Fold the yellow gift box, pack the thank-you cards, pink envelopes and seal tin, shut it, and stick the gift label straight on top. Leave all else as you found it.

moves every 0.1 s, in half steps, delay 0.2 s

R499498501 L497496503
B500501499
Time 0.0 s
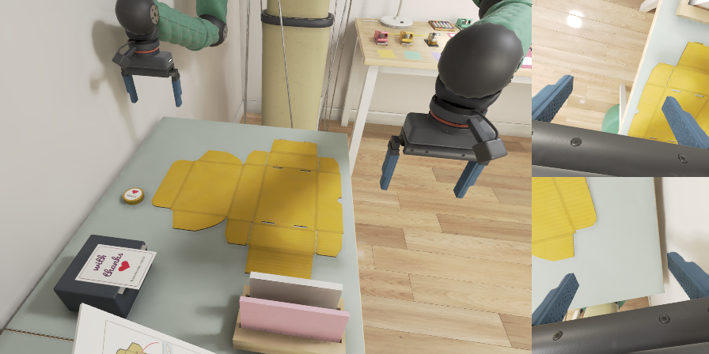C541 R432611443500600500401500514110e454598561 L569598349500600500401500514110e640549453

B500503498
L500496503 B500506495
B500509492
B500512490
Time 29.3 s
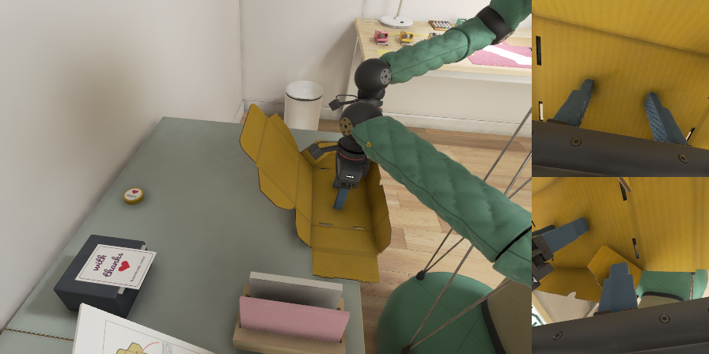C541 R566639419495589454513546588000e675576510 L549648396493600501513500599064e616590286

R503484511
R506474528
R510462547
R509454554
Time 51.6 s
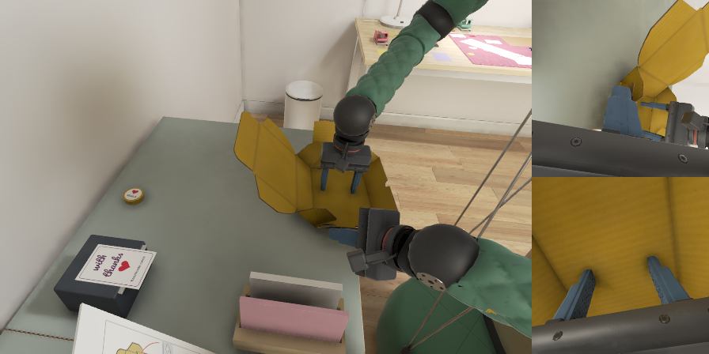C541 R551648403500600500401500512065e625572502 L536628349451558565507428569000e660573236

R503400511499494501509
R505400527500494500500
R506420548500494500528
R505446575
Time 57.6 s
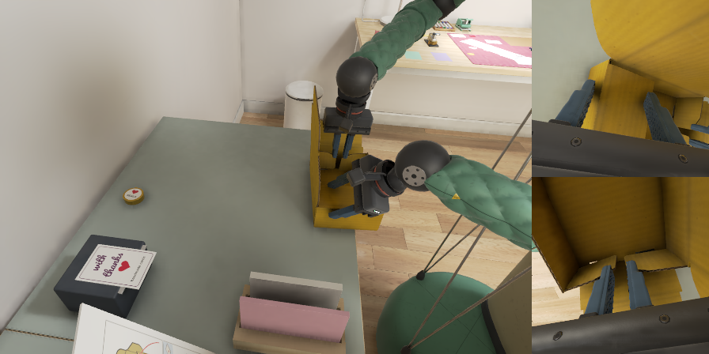C541 R553636422499600500400499506017e631561519 L540634377446576535504461592061e669593279

L500506497477500500497
L500506497477500500500
L500506497476500502500
L501510496476500502500
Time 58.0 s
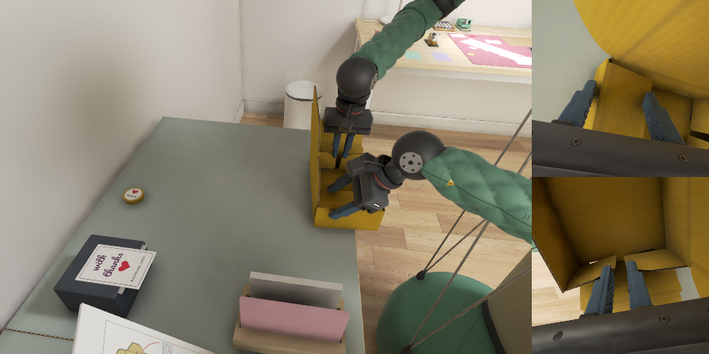C541 R553636422499600500400499506017e631561519 L541635377445581522505476597058e667594284

L501514496479498502494
L501518496479498502500
L501522493480500500493
L501530490486500500500
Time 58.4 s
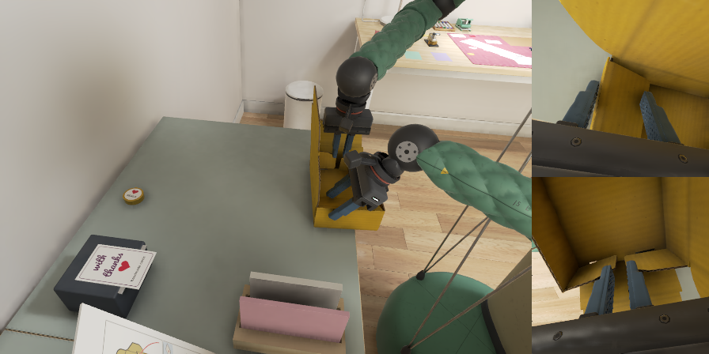C541 R553636422499600500400499506017e631561519 L541638377444583509504492600052e666595288

L500538489492500500500
L500526492e490500496
L500508494
hold
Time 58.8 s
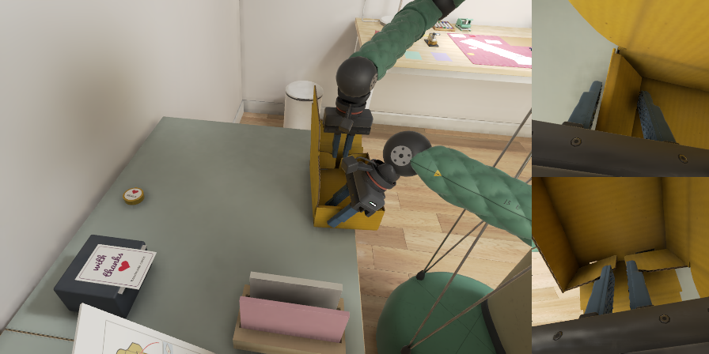C541 R553636422499600500400499506017e631561519 L541644376444583501505501600045e665596291

L501500499500500500493
hold
hold
hold
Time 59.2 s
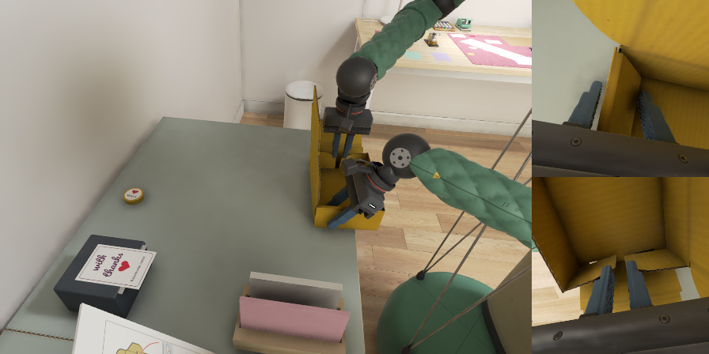C541 R553636422499600500400499506017e631561519 L541645375444583502505501600040e664596290

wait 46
L501498496500500500496
L500498492
L500498486500500500483
L501498484
L501502484
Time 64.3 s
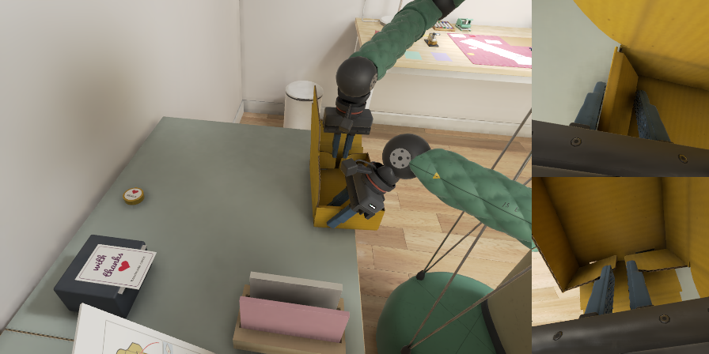C541 R553636422499600500400499506017e631561519 L540645375444583502505501600035e664596289

L500502486497498500490
L498500487496498499490
L499502493496500499491
hold
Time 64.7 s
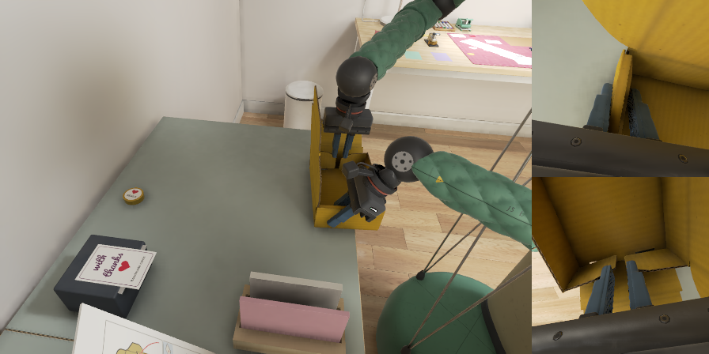C541 R553636422499600500400499506017e631561519 L541644373444583503505500600018e665595287

L500504497
hold
L500504497497500500497
L500504497497500500494
